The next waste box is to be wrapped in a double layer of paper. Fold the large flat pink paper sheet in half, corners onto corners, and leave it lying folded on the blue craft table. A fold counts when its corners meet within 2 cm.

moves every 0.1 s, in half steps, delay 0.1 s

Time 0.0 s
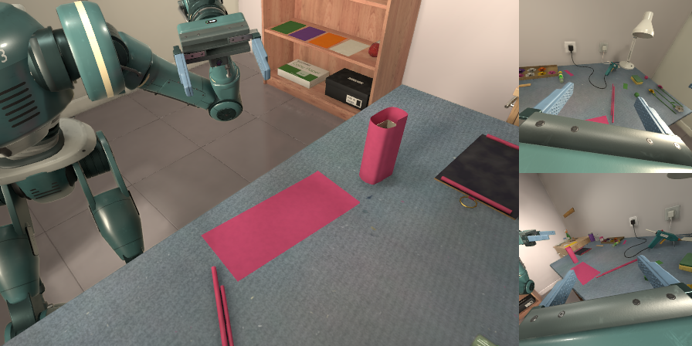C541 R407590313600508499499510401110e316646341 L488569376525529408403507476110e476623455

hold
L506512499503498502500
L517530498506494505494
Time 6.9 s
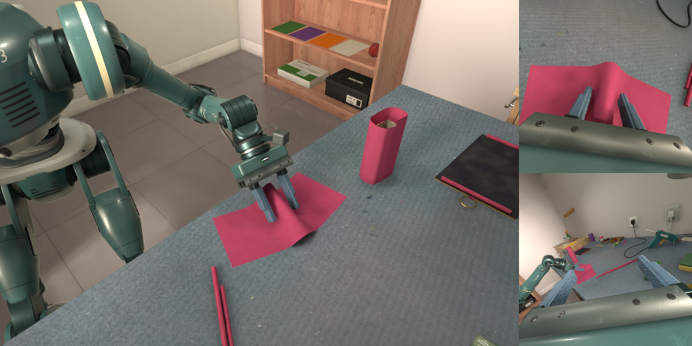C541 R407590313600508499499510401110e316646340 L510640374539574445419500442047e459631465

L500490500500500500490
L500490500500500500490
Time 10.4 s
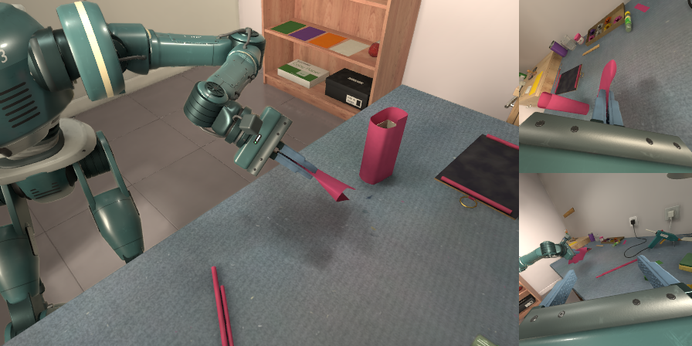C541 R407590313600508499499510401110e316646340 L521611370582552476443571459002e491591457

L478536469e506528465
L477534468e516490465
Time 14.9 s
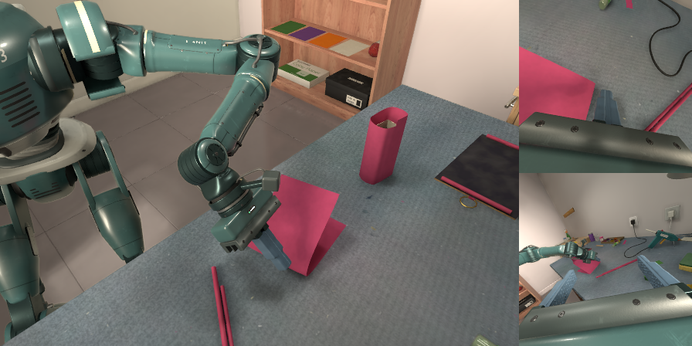C541 R407590313600508499499510401110e316645341 L508632336556574462444500417000e498585430

L536530505
L525538506
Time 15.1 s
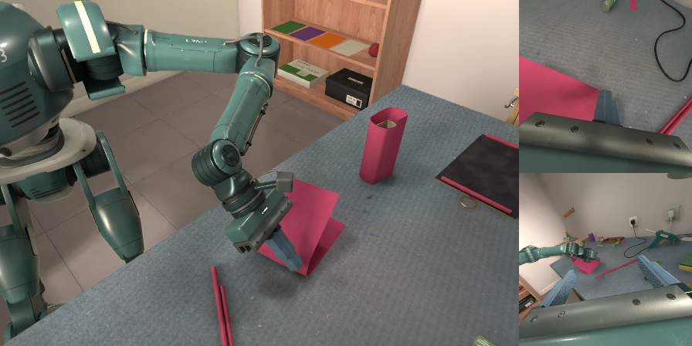C541 R407590313600508499499510401110e316645341 L513634336556574462444500417000e498585431

L512534504
L504526501
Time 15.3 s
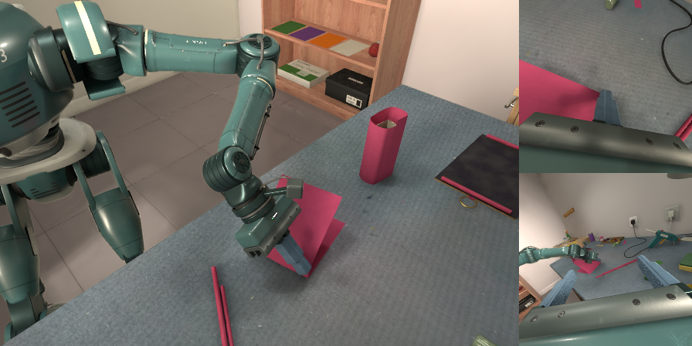C541 R407590313600508499499510401110e316645341 L516638337556574462444500417000e498586432

L500520500
L500516500
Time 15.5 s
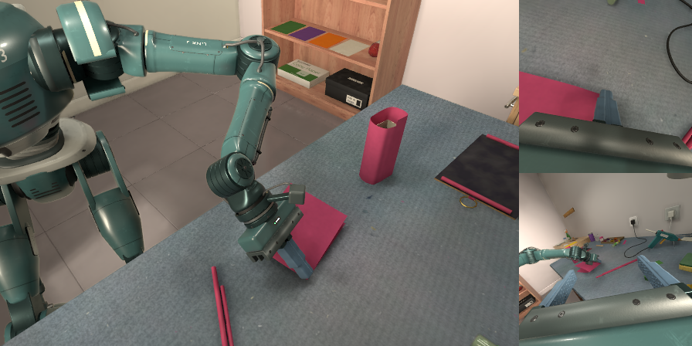C541 R407590313600508499499510401110e316645341 L516641337556574462444500417000e498587432

L500516500
L499512502
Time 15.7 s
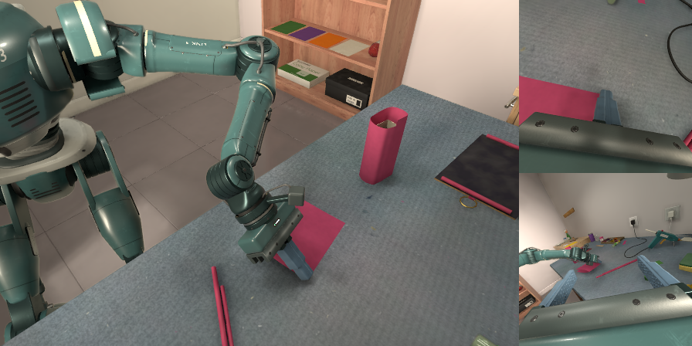C541 R406590313600507499499510401110e316645341 L516642337556573461444500417000e498587432

L500496500
L499476502e502486504
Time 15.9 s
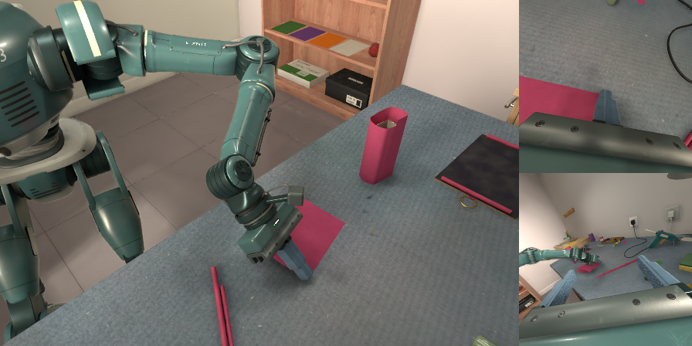C541 R406590313600507499499510401110e316645341 L516642337557573461444500417000e498587432

L492460507e502478507
L483464512e500486513
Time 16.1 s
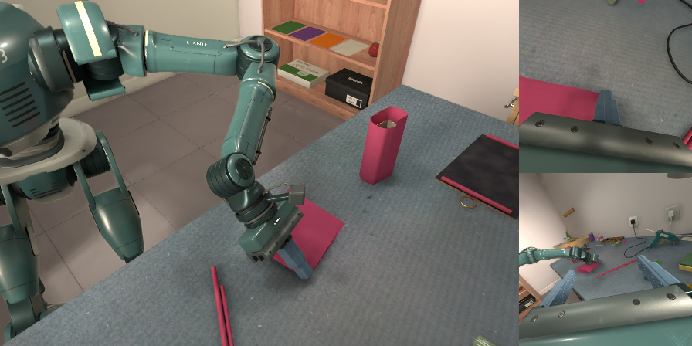C541 R407590312600508499499511401110e316646341 L516639337556574462444500417000e498586432

L480490513e499498512
L482516514e500500507
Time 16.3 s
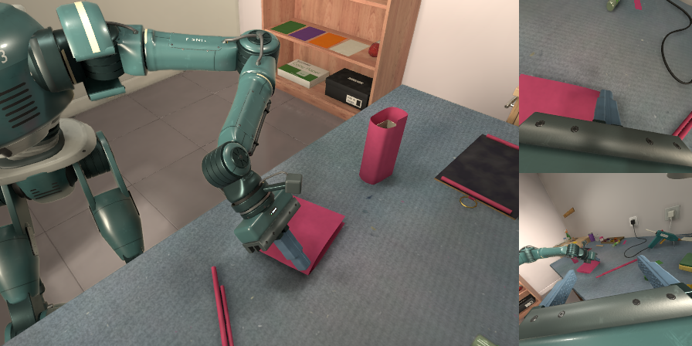C541 R407590313600508499499510401110e316646340 L515635339556574462444500417000e498584433

L488528509e499508502
L496530502e500508497
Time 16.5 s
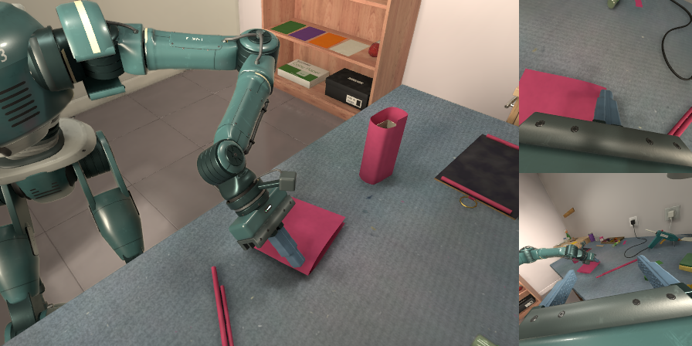C541 R407590313600508499499510401110e316646341 L513637340556574462444500417000e498584434

L500530500e499508494
L500522500
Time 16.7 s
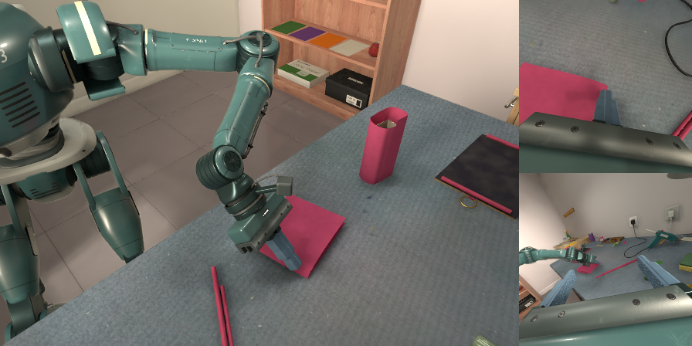C541 R407590313600508499499510401110e316646340 L512640341556574462444500417000e498585434

L499516502
L499512502
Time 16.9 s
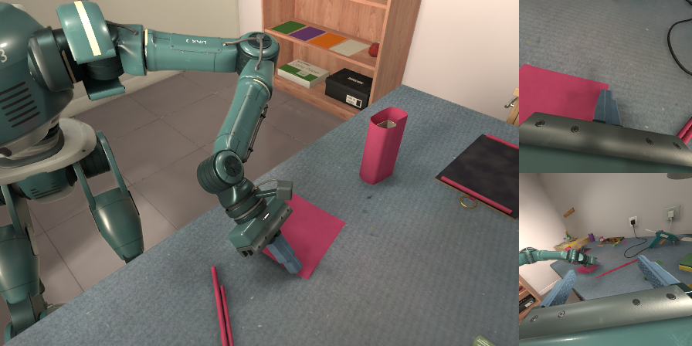C541 R406590313600507499499510401110e316645341 L512641340557573462444500417000e498586434

L499496502
L497476500
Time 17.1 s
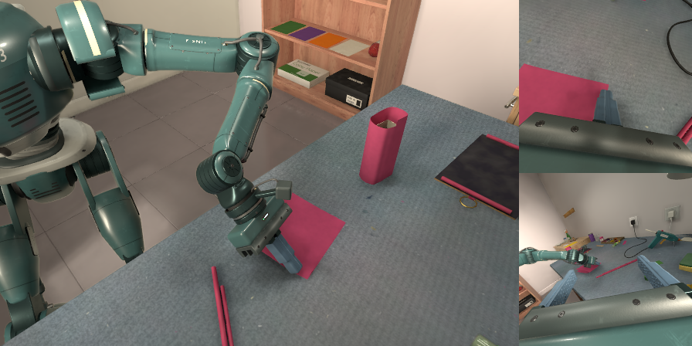C541 R406590313600507499499510401110e316645341 L512641340557573461444500417000e498586434

L492460504
L484464511
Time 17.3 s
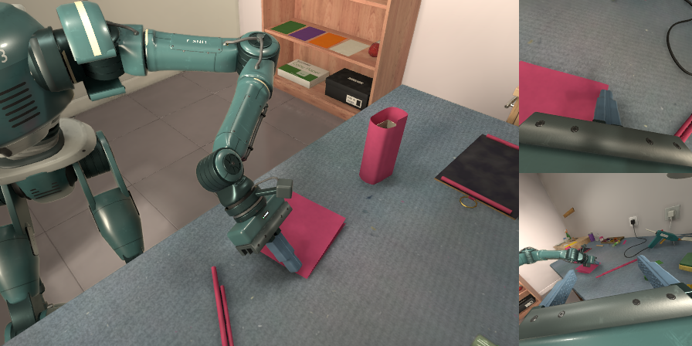C541 R407590313600508499499511401110e316646341 L512639340556574462444500417000e498585434

L481490516
L482516514
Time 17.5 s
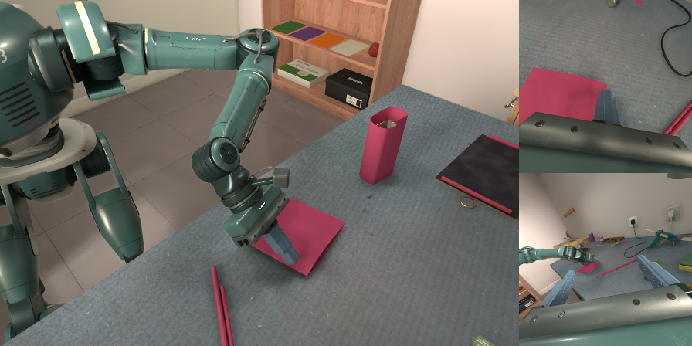C541 R407590313600508499499510401110e316646341 L510635342556574462444500417000e498584436

L488530509
L498532503
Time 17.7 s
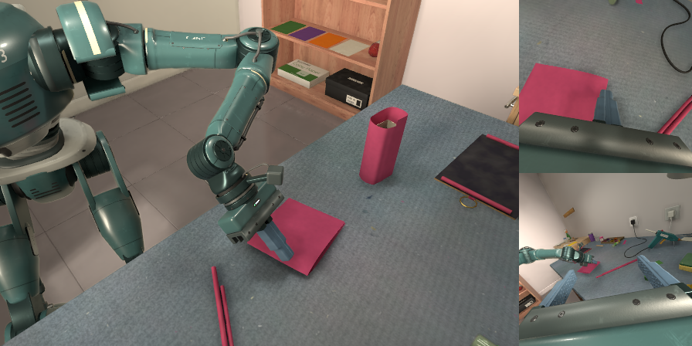C541 R407590313600508499499510401110e316646341 L508637343556574462444500417000e498584437

L500528500
L500524500
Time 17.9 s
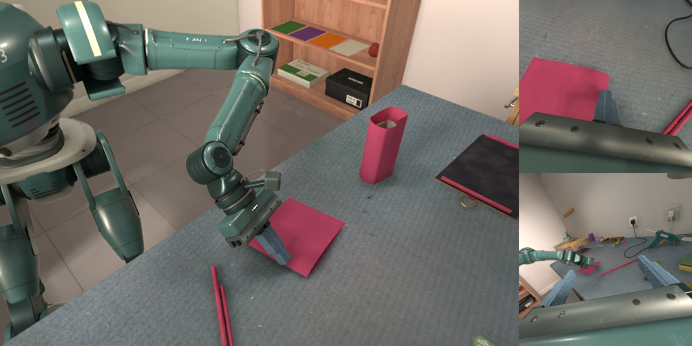C541 R407590313600508499499510401110e316645341 L508640344556574462444500417000e498585436

hold
hold
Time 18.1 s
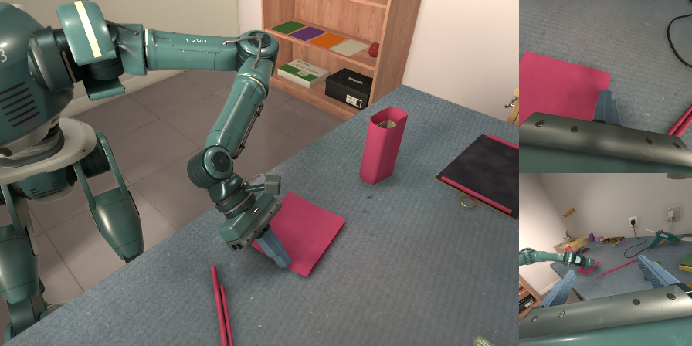C541 R406590313600507499499510401110e316645341 L508642344557573462444500417000e498586436

hold
hold
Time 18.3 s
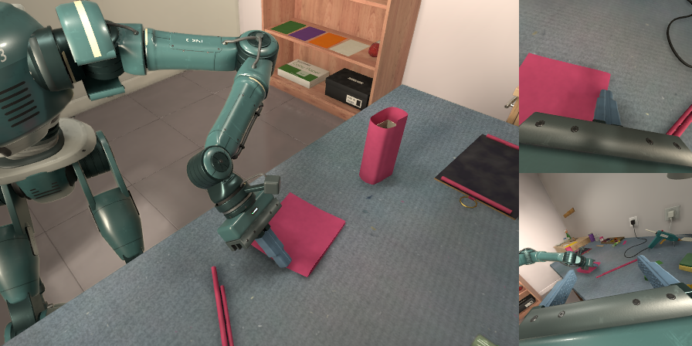C541 R406590313600507499499510401110e316645341 L508642344557573461444500417000e498586436

hold
L497496500
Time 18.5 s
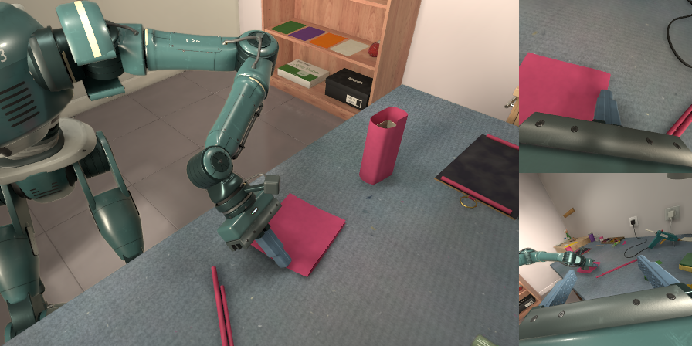C541 R406590313600507499499510401110e316646341 L508642344557573461444500417000e498586436

L493472500502500501537
L484438498498500499500
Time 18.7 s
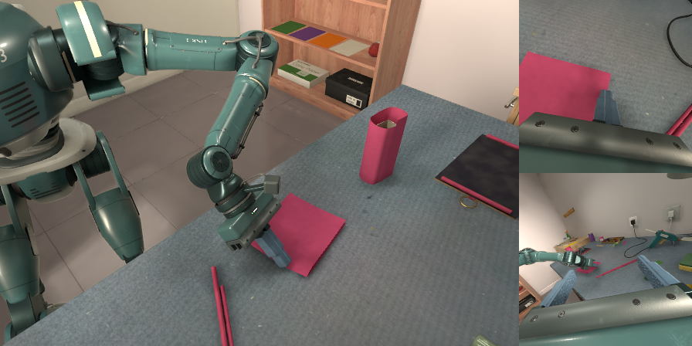C541 R407590313600508499499510401110e316646341 L507641344556573462444500417000e498586436

L472420501497500498540
L463422502498500496540
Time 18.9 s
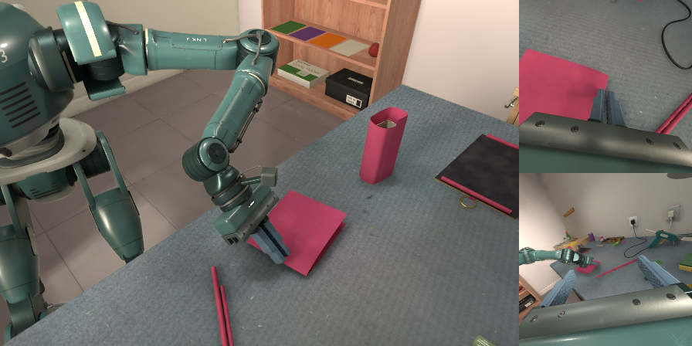C541 R407590313600508499499510401110e316646341 L506635344557573461444500417011e498584437

L458432503498500496540e502482487
L463450502497500498500
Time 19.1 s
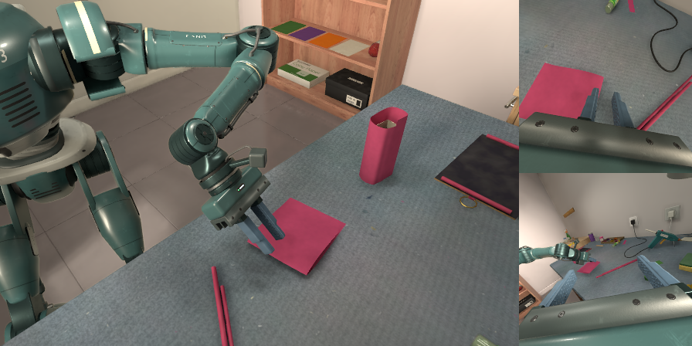C541 R407590313600508499499510401110e316646341 L502626344558572461444500417029e498583437

L474470501
L488486499
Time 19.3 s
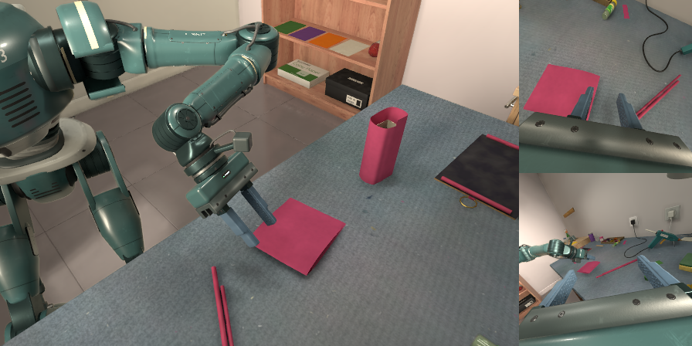C541 R407590313600508499499510401110e316645341 L497620345559570460443500418047e498581435

hold
hold
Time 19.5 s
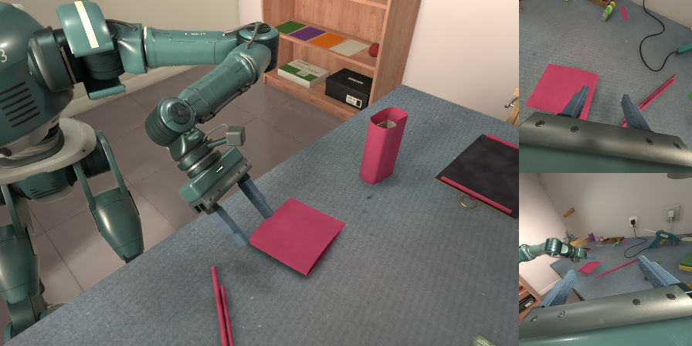C541 R407590313600508499499510401110e316645341 L496618345559570460444500417060e498581435

hold
hold
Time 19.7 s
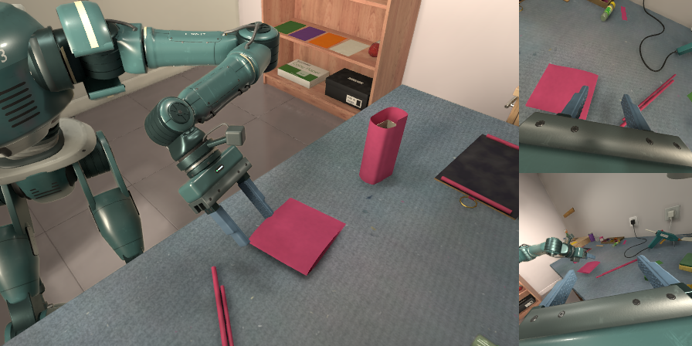C541 R407590313600508499499510401110e316645341 L496618345559570460444500417060e498581434

hold
hold
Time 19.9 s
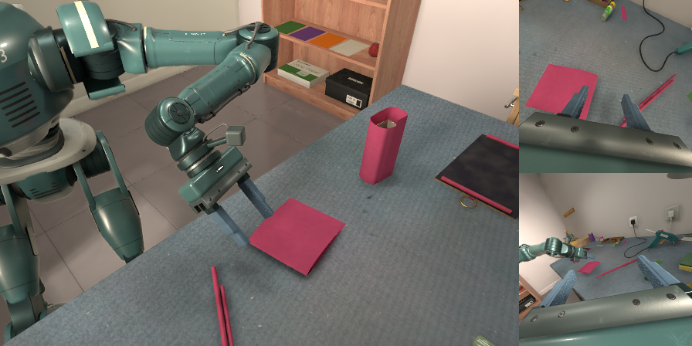C541 R407590313600508499499510401110e316645341 L496618345559570460444500417060e498581434

hold
hold
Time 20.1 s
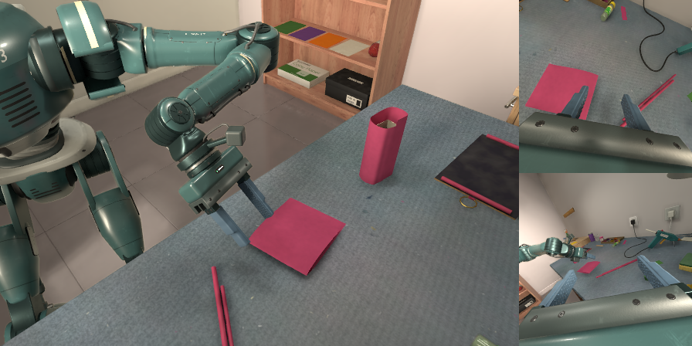C541 R407590313600508499499510401110e316645341 L496618345559570460444500417060e498581434

hold
hold
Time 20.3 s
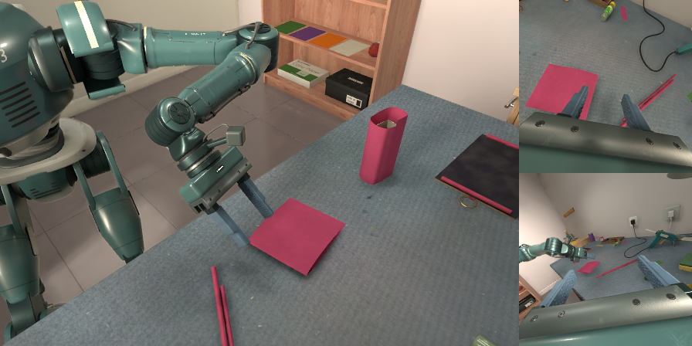C541 R407590313600508499499510401110e316645341 L496618345559570460444500417060e498581434

done
